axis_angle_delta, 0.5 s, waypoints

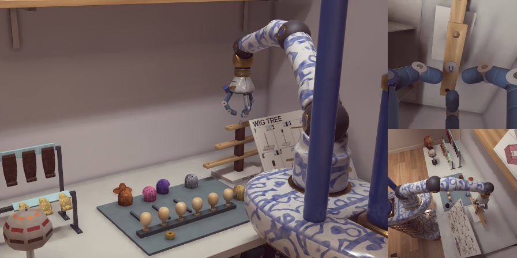R 627 -213 232, 1 0 -100, 95 -30 1, 28, tips 0 -22 132, 19 11 132, -19 11 132. Base. Camera -736 963 747, 78 -55 -30, -58 -82 1

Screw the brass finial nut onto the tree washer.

position: 0.0 0.0 1.6; rotation: 0.34 0.89 0.30 0.1; gripper: 3.0; thumb: 0.0 -0.2 0.2; index: 0.2 0.1 0.2; middle: -0.2 0.1 0.2
base: 0.0 0.0 0.0
